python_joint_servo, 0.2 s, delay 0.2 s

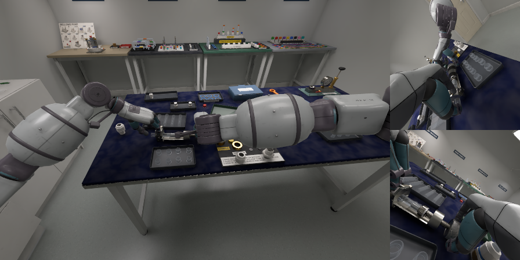R joints 124 36 -107 115 25 -75 98, 782 -38 35, 30 -1 -95, 95 -2 30, 33, tips 22 17 153, 23 85 155, 9 55 90. L joints 80 45 -37 99 90 -72 -59, 770 182 60, 27 -12 -95, -1 99 -13, 17, tips 21 -32 153, 22 -85 155, 9 -55 93. Torso joints 305. Base. Head -1 40. Camera 252 -2 504, 76 -2 -64, -2 -100 0
right.servo_j([2.164, 0.631, -1.868, 2.010, 0.434, -1.300, 1.711])
right.gripper.move(0.033)
right.move_thumb(0.022, 0.017, 0.153)
right.move_index(0.023, 0.085, 0.155)
right.move_middle(0.009, 0.055, 0.090)
left.servo_j([1.405, 0.785, -0.642, 1.723, 1.566, -1.265, -1.029])
left.gripper.move(0.017)
left.move_thumb(0.021, -0.032, 0.153)
left.move_index(0.022, -0.085, 0.155)
left.move_middle(0.009, -0.055, 0.093)
torso.move(0.305)
base.move(0.000, 0.000, 0.000)
head.move(-0.023, 0.703)

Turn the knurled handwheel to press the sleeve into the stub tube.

right.servo_j([2.129, 0.571, -1.667, 1.714, 1.103, -1.311, 1.247])
right.gripper.move(0.018)
right.move_thumb(0.024, 0.054, 0.145)
right.move_index(0.028, 0.053, 0.144)
right.move_middle(0.009, 0.055, 0.084)
left.servo_j([1.404, 0.776, -0.671, 1.704, 1.536, -1.275, -1.035])
left.move_thumb(0.021, -0.031, 0.153)
left.move_index(0.024, -0.083, 0.156)
torso.move(0.306)
head.move(-0.026, 0.704)
